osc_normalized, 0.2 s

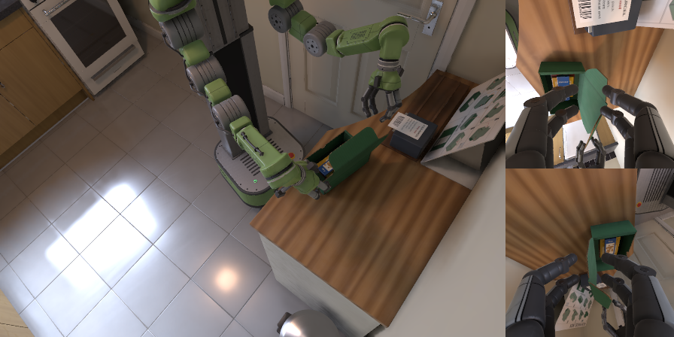R 654 -135 996, -3 51 -86, -99 9 8, 35, tips 18 -26 147, 18 25 146, -18 25 147, -18 -26 147. L 603 174 1012, 31 -35 -88, 95 13 29, 35, tips 18 26 147, 18 -25 147, -18 -25 146, -18 25 147. Base. Camera 1038 -482 1962, -48 19 -85, 58 80 -14

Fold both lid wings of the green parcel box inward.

[0.000, 0.000, 0.000, 0.000, 0.000, 0.000, 0.45, 0.000, 0.000, 0.000, 0.000, 0.000, 0.000, 0.000, 0.000, 0.000, 0.000, 0.000, 0.000, 0.128, 0.072, -0.036, -0.137, 0.267, -0.043, 0.44, 0.000, 0.000, 0.000, 0.000, 0.000, 0.000, 0.000, 0.000, 0.000, 0.000, 0.000, 0.000, 0.000, 0.000, 0.000]
